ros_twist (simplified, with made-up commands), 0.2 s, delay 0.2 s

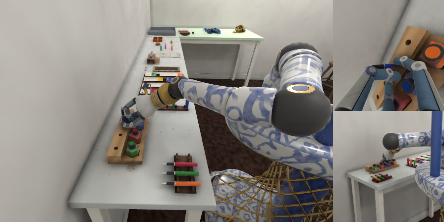R 568 270 64, 77 27 -58, -56 -15 -82, 26, tips 0 20 120, 19 10 146, -18 11 148. Base. Camera 193 695 471, 35 -75 -56, -90 -43 2

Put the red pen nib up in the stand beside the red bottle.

twist: {linear: {x: -0.010, y: 0.000, z: 0.042}, angular: {x: 0.00, y: 0.00, z: 0.00}}
gripper: {position: 0.025}
thumb: {thumb_x: 0.000, thumb_y: 0.000, thumb_z: 0.000}
index: {index_x: 0.000, index_y: 0.000, index_z: 0.000}
middle: {middle_x: 0.000, middle_y: 0.000, middle_z: 0.000}
cmd_vel: {linear: {x: 0.000, y: 0.000}, angular: {z: 0.00}}
